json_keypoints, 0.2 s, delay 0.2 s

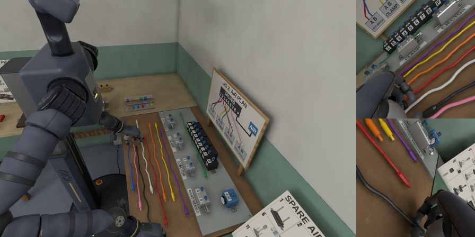R 305 -502 5, 8 -33 -94, 99 9 5, 1, tips 17 34 106, 18 57 108, 6 43 67, -10 41 59, -21 41 54. L 257 12 42, 7 4 -100, -99 -8 -7, 11, tips 18 -29 107, 17 -65 108, 7 -44 74, -10 -40 66, -21 -39 60. Base. Camera 304 -762 843, 19 75 -63, 98 -21 4
{"right": {"points": [295.1, -462.5, 117.7, 294.3, -503.0, 4.3, 315.1, -501.2, 5.5], "thumb": [17.5, 34.4, 106.0], "index": [18.4, 57.2, 107.9], "middle": [6.5, 43.4, 67.4], "ring": [-9.6, 41.2, 59.5], "little": [-21.2, 40.8, 53.7]}, "left": {"points": [248.8, 6.9, 162.1, 241.5, 10.5, 41.4, 271.9, 13.0, 43.5], "thumb": [17.5, -29.0, 106.6], "index": [17.4, -65.3, 108.0], "middle": [6.6, -43.8, 74.0], "ring": [-10.0, -39.9, 66.2], "little": [-21.2, -39.2, 59.6]}, "base": [0.0, 0.0, 0.000]}

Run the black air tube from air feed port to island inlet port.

{"right": {"points": [294.9, -462.2, 118.5, 294.6, -502.8, 5.2, 314.5, -501.1, 6.3], "thumb": [17.6, 36.6, 105.2], "index": [19.4, 54.2, 105.9], "middle": [6.4, 43.4, 67.7], "ring": [-9.7, 41.4, 59.4], "little": [-20.8, 40.9, 53.4]}, "left": {"points": [247.5, 6.6, 157.5, 241.9, 9.5, 36.7, 272.2, 12.1, 39.2], "thumb": [17.5, -29.2, 106.0], "index": [17.4, -65.4, 107.6], "middle": [6.6, -43.8, 73.4], "ring": [-10.1, -40.0, 66.3], "little": [-20.9, -39.2, 59.6]}}
